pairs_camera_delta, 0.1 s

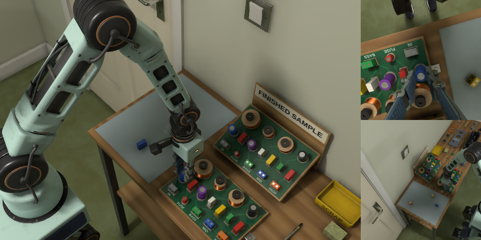R 10 150 1266, 1 63 78, -67 -57 47, 23. Base. Camera 1131, -1 -63 -77

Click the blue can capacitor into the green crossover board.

position x=+0 y=+4 z=+5 grip=-23 | base forward=+0 left=+0 turn_left=+0.0
